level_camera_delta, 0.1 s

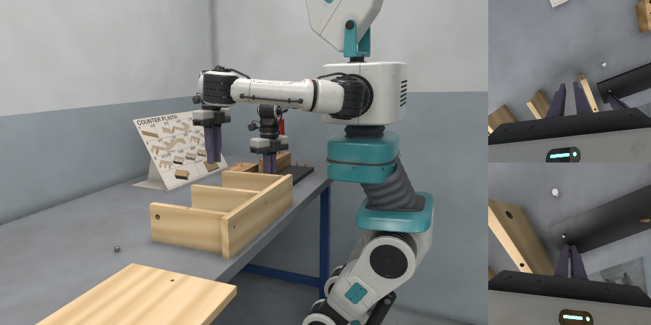R 80 375 1345, 0 100 0, 84 -1 54, 6. L -108 272 1305, 0 100 0, 66 0 75, 20. Base. Camera 420, -1 21 98, 100 3 0

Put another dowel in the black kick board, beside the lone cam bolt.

R501504501500500500494 B500500500
